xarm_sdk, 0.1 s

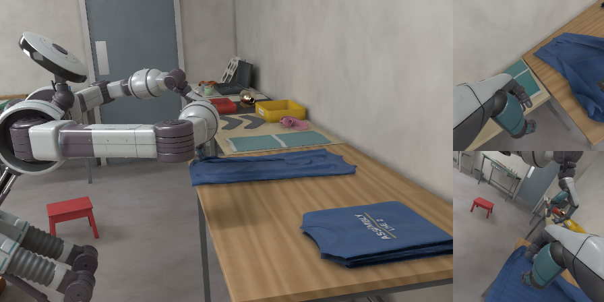R 673 138 65, 0 12 -99, 7 99 12, 35, tips 22 30 154, 30 86 155, 6 86 155. L 730 381 139, 0 0 -100, -100 8 0, 30, tips 21 -33 153, 30 -83 155, 6 -83 154. Base. Camera 446 -1665 608, 18 94 -28, 98 -20 -5
right.set_servo_cartesian([673.1, 138.5, 64.5, 173.1, -0.2, 176.0])
right.set_gripper_position(248)
right.move_thumb(21.5, 30.4, 153.7)
right.move_index(30.0, 85.6, 155.0)
right.move_middle(6.0, 85.6, 154.6)
left.set_servo_cartesian([730.3, 380.6, 138.5, -179.9, -0.2, -94.8])
left.set_gripper_position(213)
left.move_thumb(21.4, -32.9, 152.9)
left.move_index(30.0, -83.1, 154.7)
left.move_middle(5.8, -83.3, 154.3)
base.move(0.0, 0.0, 0.0)

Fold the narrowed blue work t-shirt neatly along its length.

right.set_servo_cartesian([682.7, 162.7, 64.6, 171.9, -0.1, 176.0])
right.set_gripper_position(247)
right.move_thumb(21.6, 30.6, 153.7)
right.move_middle(5.9, 85.4, 154.6)
left.set_servo_cartesian([730.3, 380.5, 138.6, -179.9, -0.3, -94.8])
left.set_gripper_position(211)
left.move_thumb(21.2, -32.3, 153.0)
left.move_index(29.8, -83.4, 154.8)
left.move_middle(5.6, -83.4, 154.4)
base.move(0.1, 0.0, 0.0)
